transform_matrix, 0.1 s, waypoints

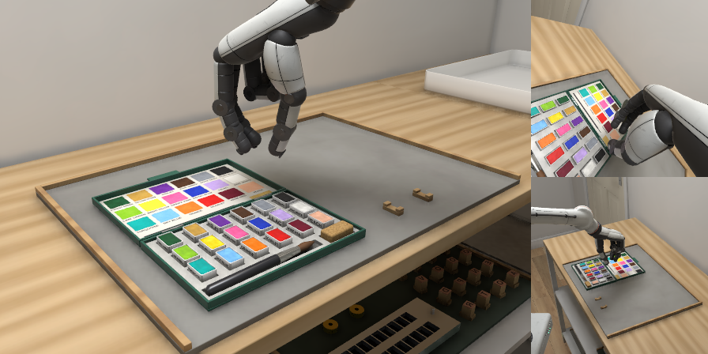R 452 346 109, 5 -4 -100, 66 75 0, 21, tips 22 45 177, 34 88 178, 9 88 178, -14 57 94, -30 55 85. Base. Camera -175 458 339, 90 -17 -41, -19 -98 -1
matrix: -0.749 0.660 0.050 0.452 0.659 0.751 -0.042 0.346 -0.065 0.001 -0.998 0.109; gripper: 0.021; thumb: 0.022 0.045 0.177; index: 0.034 0.088 0.178; middle: 0.009 0.088 0.178; ring: -0.014 0.057 0.094; little: -0.030 0.055 0.085
base: 0.000 0.000 0.000

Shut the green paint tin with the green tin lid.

matrix: -0.478 0.876 -0.069 0.450 0.879 0.476 -0.037 0.357 0.000 -0.078 -0.997 0.117; thumb: 0.022 0.044 0.177; middle: 0.009 0.087 0.178; ring: -0.015 0.059 0.092
